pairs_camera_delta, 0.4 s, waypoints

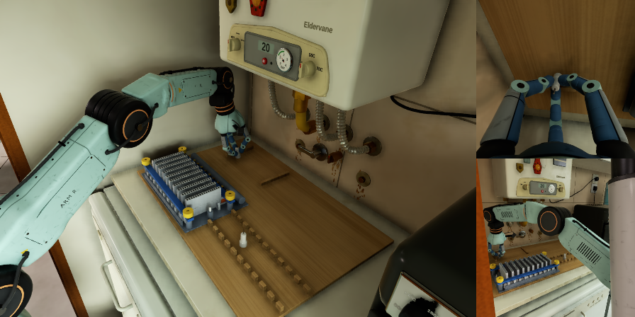R -2 -29 1070, 23 78 58, -97 13 22, 8, tips 0 -11 146, 11 7 146, -10 6 146. Base. Camera 580, 1 -85 -53

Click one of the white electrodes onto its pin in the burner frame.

position x=-3 y=-2 z=-2 grip=-8 thumb thumb_x=+0 thumb_y=+7 thumb_z=-4 index index_x=-10 index_y=-6 index_z=-5 middle middle_x=+10 middle_y=-6 middle_z=-5 | base forward=+0 left=+0 turn_left=+0.0
